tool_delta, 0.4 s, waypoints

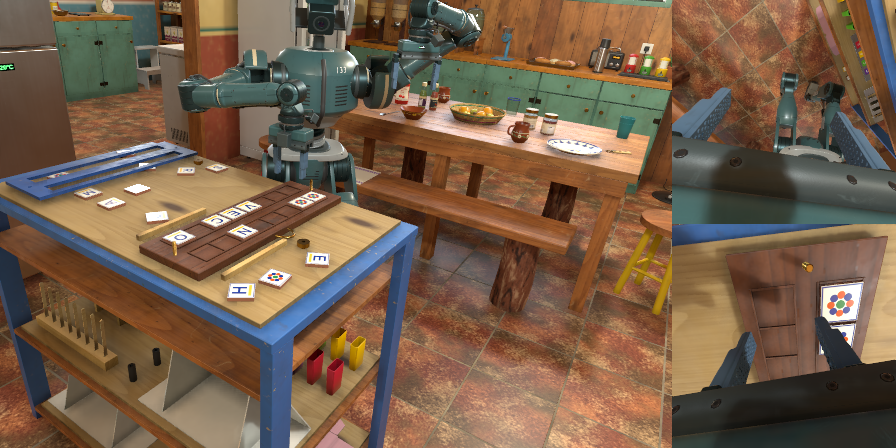R -93 460 1262, 0 100 -1, 90 -1 -43, 66. L 244 247 1474, 0 100 0, -98 0 -20, 110. Base. Camera 557, 3 43 90, 100 -7 0

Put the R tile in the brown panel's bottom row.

R502355500500501471501 L500500500 B500500500
